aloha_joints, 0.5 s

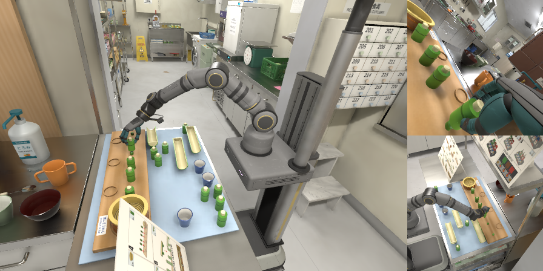R joints 19 46 -9 80 -106 -45 77, 619 -127 94, 19 11 -98, 87 45 22, 26, tips 12 19 104, 18 59 105, 3 58 105. Torso joints 579. Base. Camera 534 706 651, -25 -81 -54, -97 25 6
[0.331, 0.809, -0.160, 1.390, -1.855, -0.790, 1.352, 0.33, 0.012, 0.019, 0.104, 0.018, 0.059, 0.105, 0.003, 0.058, 0.105, 0.579, 0.000, 0.000, 0.000]

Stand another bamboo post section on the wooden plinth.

[0.341, 0.836, -0.149, 1.382, -1.830, -0.779, 1.326, 0.15, 0.013, 0.032, 0.101, 0.017, 0.050, 0.103, 0.003, 0.055, 0.104, 0.579, 0.000, 0.000, 0.000]
